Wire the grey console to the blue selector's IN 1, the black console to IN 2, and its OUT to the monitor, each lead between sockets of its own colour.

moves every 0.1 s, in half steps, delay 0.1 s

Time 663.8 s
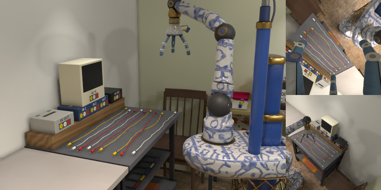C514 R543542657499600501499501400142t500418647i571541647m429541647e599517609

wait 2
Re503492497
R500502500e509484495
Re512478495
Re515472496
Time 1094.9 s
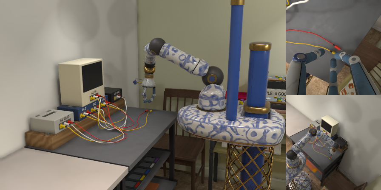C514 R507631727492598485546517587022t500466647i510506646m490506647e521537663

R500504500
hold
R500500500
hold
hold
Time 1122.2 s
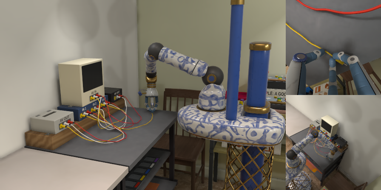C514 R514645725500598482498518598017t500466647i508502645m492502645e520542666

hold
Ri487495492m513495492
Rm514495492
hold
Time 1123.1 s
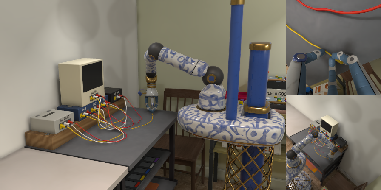C514 R514645725500598483498517598015t500466647i507499644m494499644e520542666

hold
R500480500503498501500
R499462498507496500500
R499454496513488498500
R494454495517478496500
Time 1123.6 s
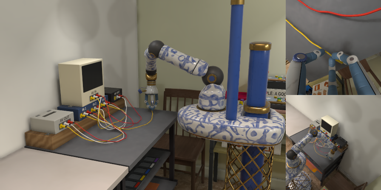C514 R514639725501599488493512599015t500466647i507499644m494499644e521536662

R485456493519472496500
R476462490520470498500
R470468489520470498500e496482442
R466474489519470496500
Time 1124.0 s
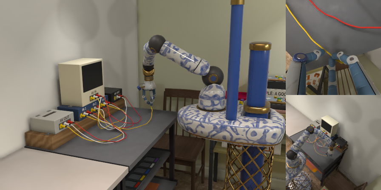C514 R510630723504600504472497596015t500466647i507499644m494499644e521530650

R460476488515468497500
R460478488509468496500
R459478490507466495500
R456480489505464494500
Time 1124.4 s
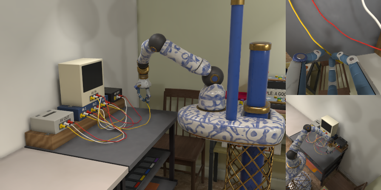C514 R501625721504599514448490585015t500466647i507499644m494499644e521528642

R454482490505464494500
R453482489504466495500
R453484491504466495500
R451486492507464495500e494508487
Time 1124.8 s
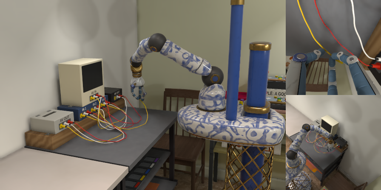C514 R490621719504598519427490567015t500466647i507499644m494499644e521528640

R448488495507464495500
R444492497507466495500
R446500503505470497500
R447508507504474499500
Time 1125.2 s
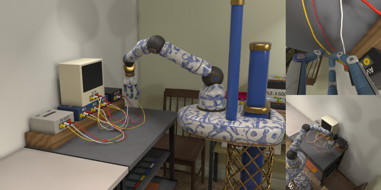C514 R478620718502597524412491546015t500466647i507499644m494499644e519531639

R449518514503484501500
R454524517
R464522515
R475516510
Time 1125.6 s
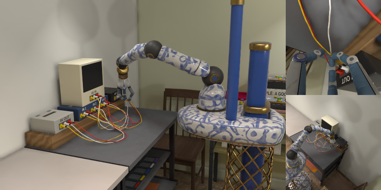C514 R468624721501597525409490540015t500466647i507499644m494499644e516539645

R487508506
hold
hold
hold
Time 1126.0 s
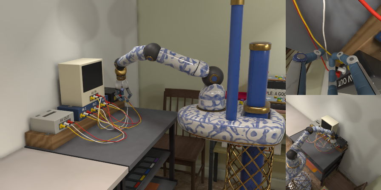C514 R467625722500597525409490540015t500466647i507499644m494499644e515540646

hold
R494496502497496499500
R489494502496492501500
R488498504496494501500
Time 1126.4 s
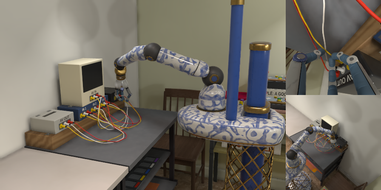C514 R465625722499597523408491537015t500466647i507499644m494499644e515540647

R488500504
R489500502
R495500503
R497498502
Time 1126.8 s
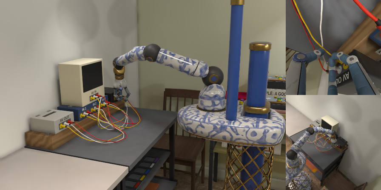C514 R463625723499597522407491536015t500466647i506499644m494499644e515542650

hold
hold
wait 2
R499496503498498504500
R499494503495498511500
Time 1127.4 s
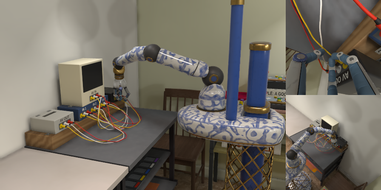C514 R463625723499598522407491536015t500466647i506499644m494499644e515542650

R499494503495498511500
R498494501496498508500e504492502
R498496501496498505500
hold
